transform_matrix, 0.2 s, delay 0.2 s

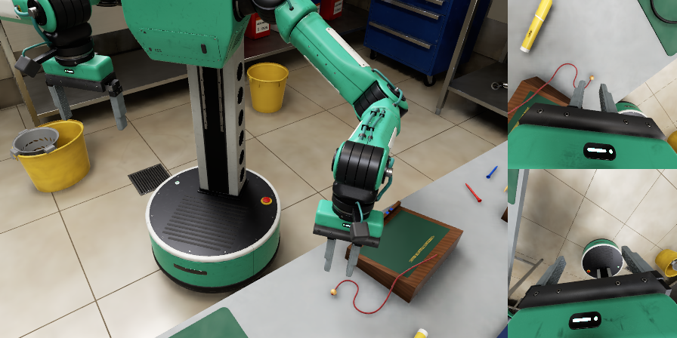R 599 33 1077, 0 0 -100, 0 -100 0, 110. L 655 531 878, 22 -1 -98, -1 -100 0, 28. Camera 1146 509 1493, -74 -21 -64, -28 96 0
right matrix: 1.000 0.001 -0.002 0.599 0.001 -1.000 -0.002 0.033 -0.002 0.002 -1.000 1.077; gripper: 0.110
left matrix: 0.976 -0.011 0.218 0.655 -0.010 -1.000 -0.005 0.531 0.218 0.003 -0.976 0.878; gripper: 0.028

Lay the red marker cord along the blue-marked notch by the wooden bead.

right matrix: 1.000 0.001 -0.001 0.599 0.001 -1.000 -0.001 0.033 -0.001 0.001 -1.000 1.077
left matrix: 0.975 -0.011 0.220 0.661 -0.008 -1.000 -0.014 0.532 0.220 0.012 -0.975 0.829
